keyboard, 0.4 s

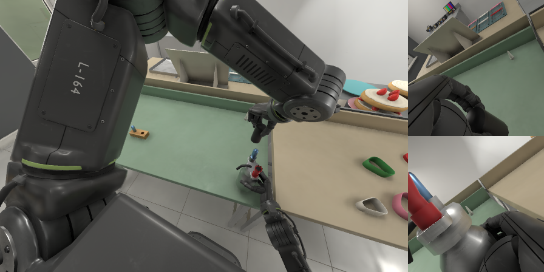R 179 514 245, -67 20 71, 73 -1 69, 66, tips 13 0 104, 18 78 105, 4 79 105, -10 79 102, -22 76 91. L 173 298 296, 1 100 0, 19 0 -98, 26, tips 12 -18 104, 20 -57 106, 5 -58 105, -9 -36 47, -18 -35 43. Base. Head 27 48. Camera 1395, 0 75 67, 100 0 0

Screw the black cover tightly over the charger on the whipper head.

R> x15 thumb -1 0 0 ring -1 -1 0 little 1 0 0 L> d4 f17 s11 q4 x15 thumb 1 -2 0 little 0 1 0
